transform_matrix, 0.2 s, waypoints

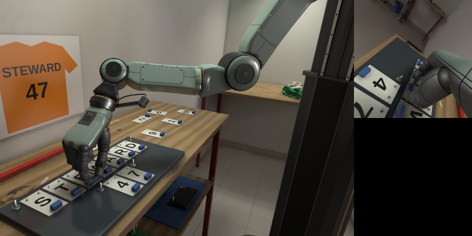R 684 -5 37, -1 1 -100, 71 71 0, 6, tips 21 39 149, 21 75 150, 9 54 76, -14 49 72. Base. Camera 689 551 381, -35 -88 -33, -94 35 6
matrix: -0.709 0.705 -0.007 0.684 0.705 0.709 0.009 -0.005 0.011 0.001 -1.000 0.037; gripper: 0.006; thumb: 0.021 0.039 0.149; index: 0.021 0.075 0.150; middle: 0.009 0.054 0.076; ring: -0.014 0.049 0.072
base: 0.000 0.000 0.000

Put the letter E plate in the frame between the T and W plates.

matrix: -0.709 0.706 -0.007 0.684 0.706 0.709 0.009 -0.005 0.011 0.001 -1.000 0.037; gripper: 0.000; thumb: 0.022 0.048 0.147; index: 0.022 0.066 0.148; middle: 0.009 0.053 0.076; ring: -0.014 0.048 0.073
